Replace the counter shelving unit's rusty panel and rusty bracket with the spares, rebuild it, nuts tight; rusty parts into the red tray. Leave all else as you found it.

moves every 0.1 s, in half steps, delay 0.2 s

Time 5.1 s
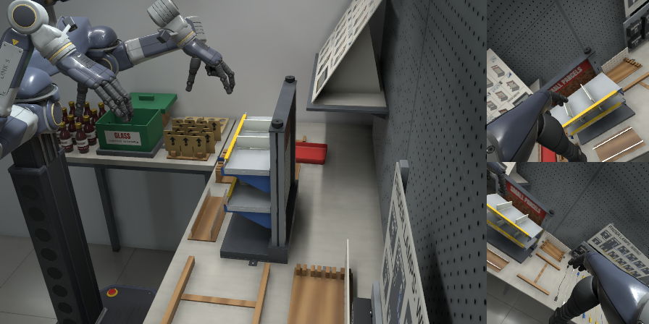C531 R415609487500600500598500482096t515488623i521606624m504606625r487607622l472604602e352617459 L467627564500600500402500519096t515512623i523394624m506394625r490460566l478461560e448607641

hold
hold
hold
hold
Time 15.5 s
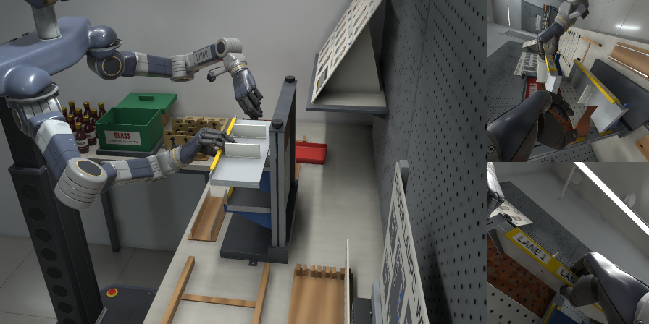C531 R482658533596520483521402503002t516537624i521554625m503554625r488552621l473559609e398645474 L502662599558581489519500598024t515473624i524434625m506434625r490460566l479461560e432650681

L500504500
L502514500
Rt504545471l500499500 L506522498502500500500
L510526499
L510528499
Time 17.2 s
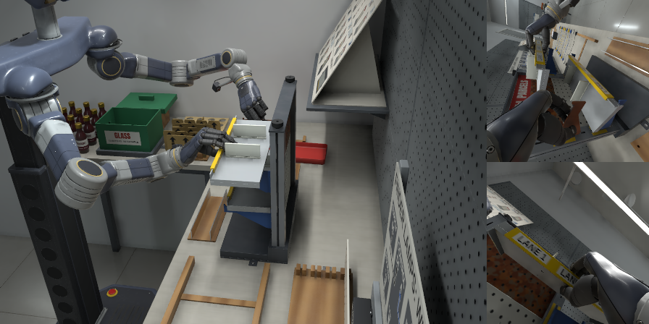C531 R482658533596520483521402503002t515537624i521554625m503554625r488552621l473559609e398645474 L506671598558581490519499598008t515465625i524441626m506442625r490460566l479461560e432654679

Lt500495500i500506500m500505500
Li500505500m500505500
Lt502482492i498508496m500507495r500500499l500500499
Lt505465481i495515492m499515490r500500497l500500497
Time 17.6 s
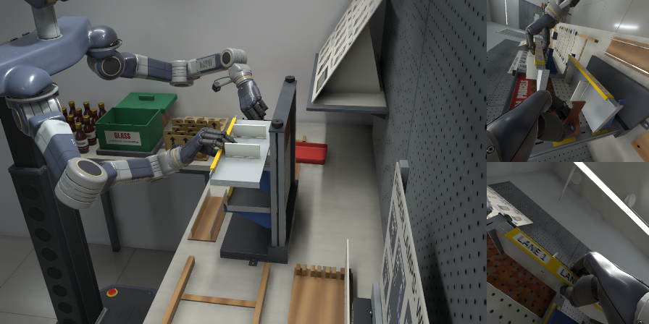C531 R482658533596520483521402503002t515537624i521554625m503554625r488552621l473558609e398645474 L505671598558581490519499598000t515462625i525447626m506446626r490460566l479461560e432654679

Lt507454468i494521487m498521485l501500497
Lt507457471i495523487m498521486r500500497
Li496524487m498522486r500500497l501499498
Ri498477488l500498499 Ll500500498
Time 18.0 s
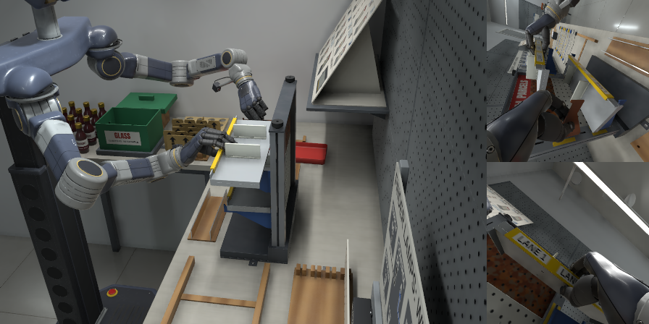C531 R482658533596520483521402503002t515537624i521554625m503554625r488552621l473558609e398645474 L506671598558581490519499598000t515458623i523446625m506447625r490460563l479461557e432654679

L496496502r500500497l500500498
Lr500500497l500500498
L496496502
Lr500499498l500499498
hold
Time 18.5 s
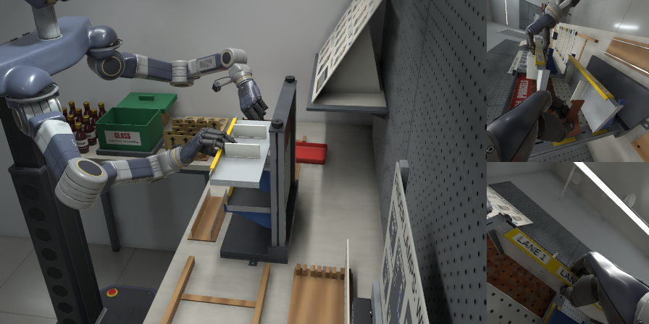C531 R482658533596520483521402503002t515537624i522554625m503554625r488552621l473558608e398645474 L506671598558581489519499598000t515458624i524447625m506447625r491460559l479460553e432654679

hold
L496492502i494523488r499499499l500499499
L496488502
L496486500
L494486500r500499499
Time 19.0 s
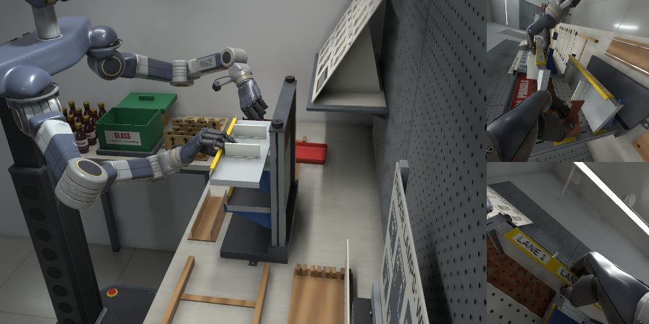C531 R482658533596520483521402503002t515537624i522554625m503554625r488552621l473558608e398645474 L506670598558581489519499598000t515458624i524447625m506447625r490458557l478459552e432654679

L490490501
L484494503e497494508
L476498504
L471498510
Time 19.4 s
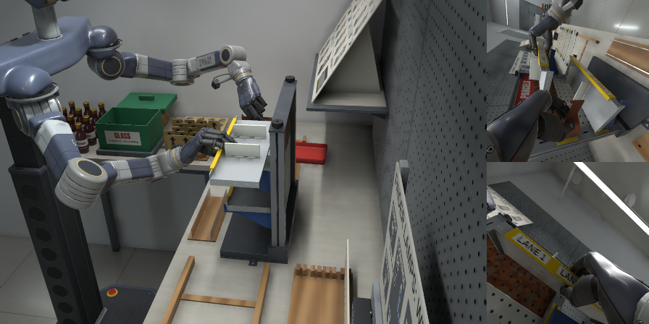C531 R482658533596520483521402503002t515537624i522554625m503554625r488552621l473558608e398645474 L504668598558581489519499598000t516458624i524447625m506447625r490458556l478459551e432653680

L474498522
L483498539
R496498502498500498500 L486500563502500500500
L488504583506500500500e464502536
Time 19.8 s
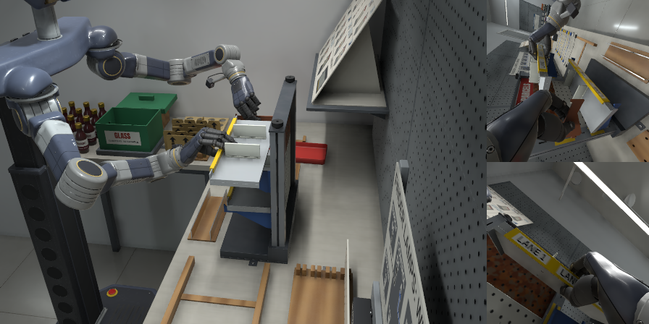C531 R482658533596520483521402503002t515537624i522554625m503554625r488552621l473558608e398645474 L500668603558581490519499598000t516458624i524447625m506447625r490458556l478459551e428655684

L496508594512500501500e470490534
R498496500 L510514597520500501500e482482525
Rm502489495 L524522592528500504500e499472514
L532526586532498504500e512462507
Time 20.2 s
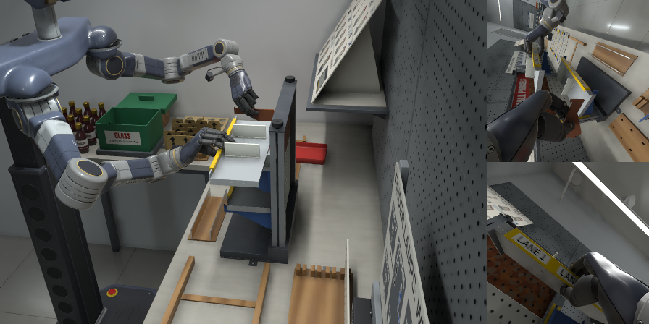C531 R482658534597520483521402504002t515537624i522554625m503554625r488552621l473558608e398646474 L500671623558581497519491598000t516458624i524447625m506447625r490458556l478459551e421654691

L537526583534498504500
Rm499491495r501495497 L539528583536500502500
L536530585536500502500
L537534583536498502500
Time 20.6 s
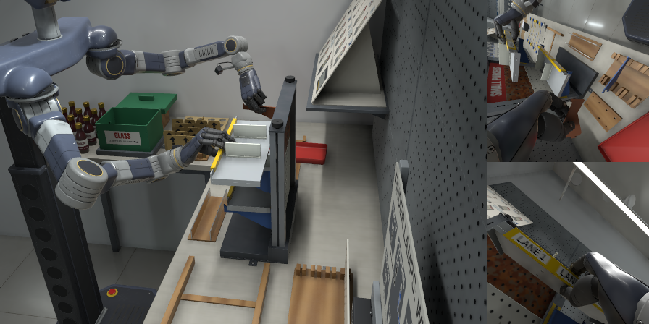C531 R482658534597520483521402503002t516537624i522554625m505554625r488552621l473558609e398645474 L508677643555581518519467592000t516458624i524447625m506447625r490458556l478459551e423646692

Rm501489495 L535546576534498500500e521482487
L534558568532498498500e519492485
L530570560532500498500e517506481
L527578548530500498500e516516477
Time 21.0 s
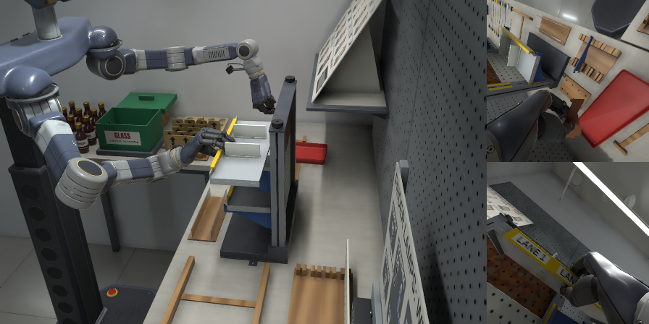C531 R482658534597520483521402504002t516537624i522554625m505554625r488552621l473558609e398645474 L517688661554575539518445581000t516458623i524447625m506447625r490458556l478459551e427643690

Rm500490495r500495498 L524584538524500496500e516526475
L518582527520500493500e512528477
L511566519516500495500
L505544508510500497500
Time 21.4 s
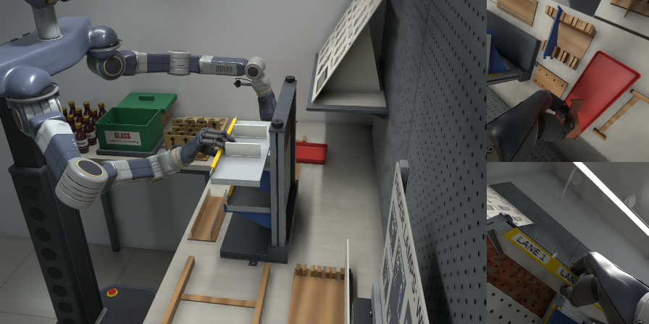C531 R482658534597520483521402504002t516537624i522554625m505554625r487552621l473558609e398645474 L523706671556564553517429569000t516458623i524447625m506446625r490458556l478459551e430647685

L500520502
L498504500502500498500
hold
hold
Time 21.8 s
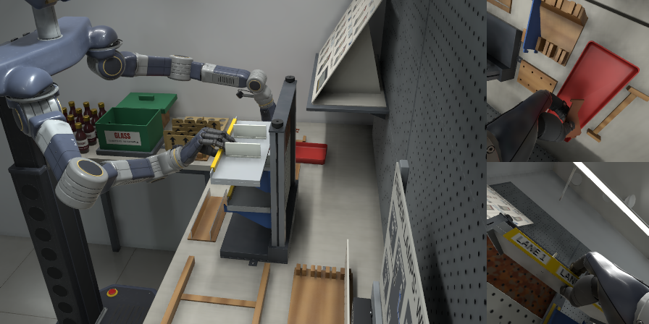C531 R482658534597520483521402504002t516537624i522554625m505554625r487552621l473558609e398645474 L525712673557561556516426565000t516458623i524447625m506446625r490458556l478459551e430650683

Lt506459473i493523487m498523485r500499499
hold
L496498496
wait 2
Rl501498499
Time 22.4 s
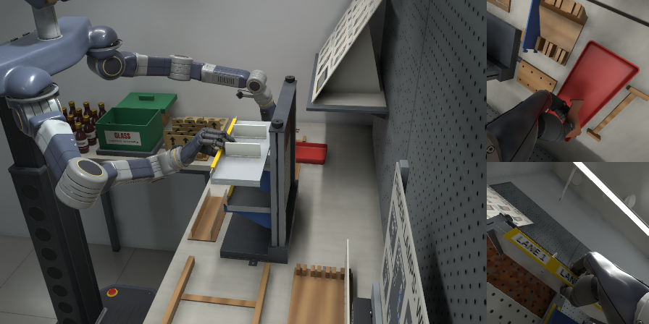C531 R482658534597520483521402504002t516537624i522554625m505554625r487552621l473558609e398645474 L525712673557561556516426565000t516458624i525447625m506447625r490457556l478459551e430650683

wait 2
L500512500498500498500
L502528500496502498500
L502542500496504498500
L504546502496502498500
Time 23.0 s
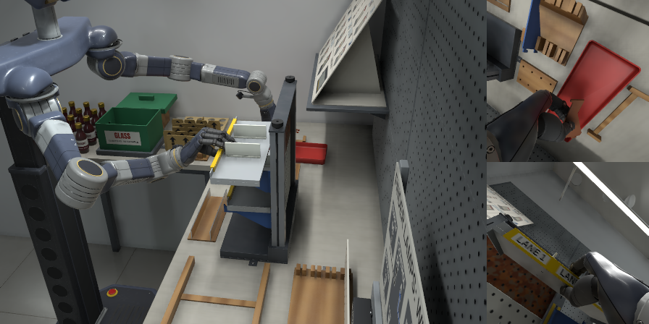C531 R482658534597520483521402504002t516537624i522554625m505554625r487552621l473558608e398645474 L525714673557561555516426565000t516458624i525447625m506447625r490457556l478459551e430652682

L502542502496502498500
L500532500
L496526500
L496522498
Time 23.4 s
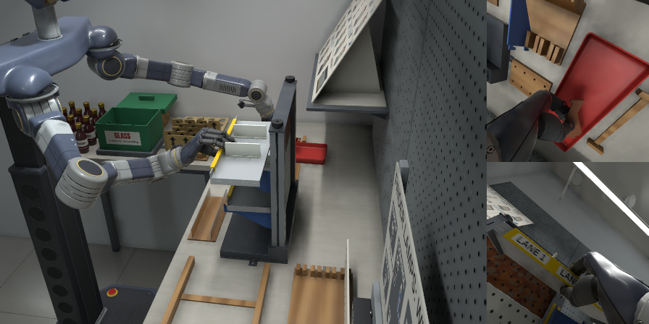C531 R482658534597520483521402504002t516537624i522554625m505554625r487552621l473558608e398645474 L526724673559562552516428567000t516458624i525447625m506447625r490457556l478459551e430657679

L496512498
L496502498
hold
hold
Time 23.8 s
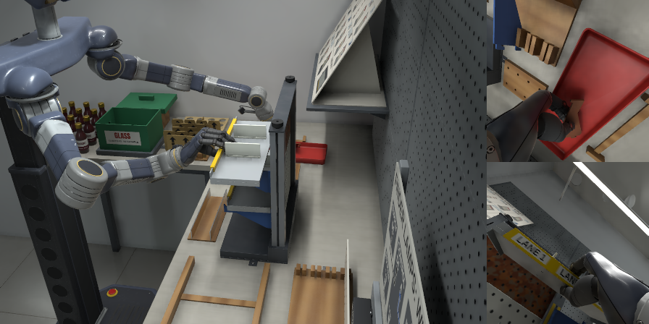C531 R482658534597520483521402504002t516537624i522554625m505554625r487552621l473558608e398645474 L526728673559562552516428567000t516458624i525447625m506447625r490457556l478459551e430658678

Lt503477489i496512494m499512493
Lt500501500i500501500m500501500
Lt500501500i500499500m500499500
Lt500502500i501497500m500497500
Lt500502499i500496499m500496499
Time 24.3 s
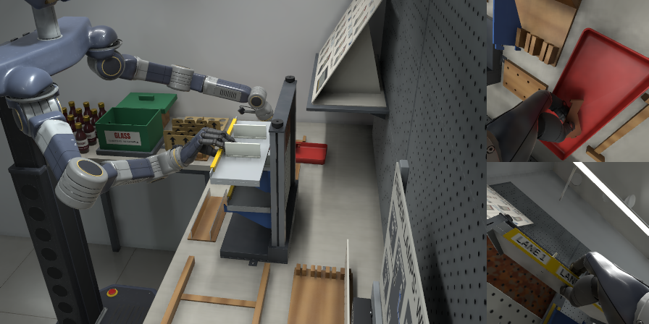C531 R482658534597520483521402504002t516537624i522554625m505554625r487552621l473558608e398645474 L526728673559562552516428567000t515460624i524446625m506446625r490457556l478459551e430658678

Lt500507500i500493500m500493500r500501502l500501502
Lm501493500r500503503l500501504
Li499496500m500497500r500502506l500501503
L494494496i499500500m500501500r500501504l501501505
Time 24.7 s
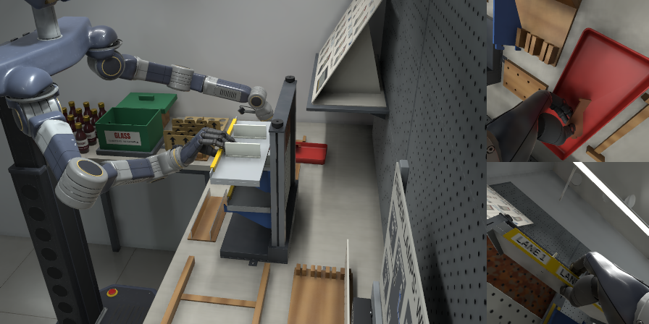C531 R482658534597520483521402503002t516537624i522554625m505554625r487552621l473558608e398645474 L526728673559562552516428567010t515465624i525440625m506439625r490458557l478459552e430658678

L489486485
L483476479498500500500t500505500i500496500m500496500r500500502l501501504e495490514
L478470476494500500500r500500502l500500502e493488520
Rr501494497l500499500 L472462476488500501500r500500502
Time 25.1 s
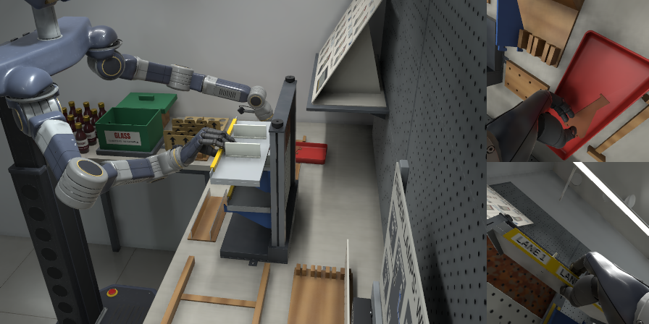C531 R482658534597520483521402504002t516537624i522554625m505554625r487552621l473558608e398646474 L525727671559562552516428567014t515468624i524438625m506438625r490459562l479461558e429657680

L463452478480500505500r500500502
L456446475472500506500r500500502
L450444471468500506500r500500502
L444454464466500504500
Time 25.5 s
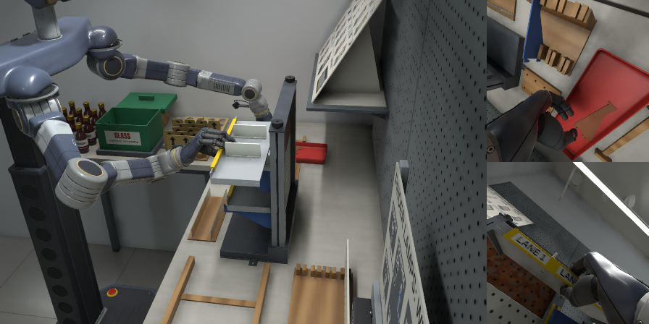C531 R482658534597520483521402503002t515537624i522554625m505554625r487552621l473559608e398645474 L520719666558567546517434574023t515472624i524434625m506434625r490460564l478461559e426656685

L439468458464500504500
L431482449466500502500e449530519
L428494443466500500500e441540512
L424504439466500500500e438552504
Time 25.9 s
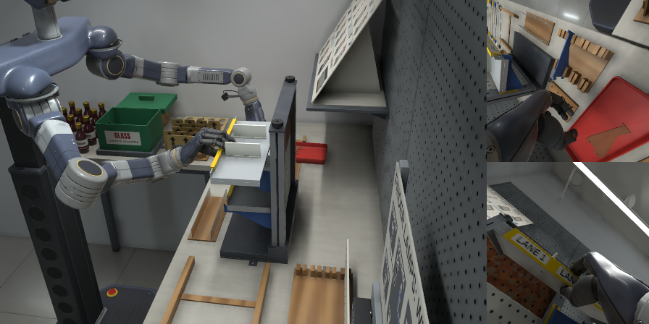C531 R482658534597520483521402504002t515537624i522554625m505554625r487552621l473559609e398645474 L506710656556579525519459589024t515472624i524434625m506434625r490460566l478461559e412661693

L424508439466500500500e434556494
R496496500 L428508441468500500500e435556488
L432508443470500500500e435552482
L441506452474500500500
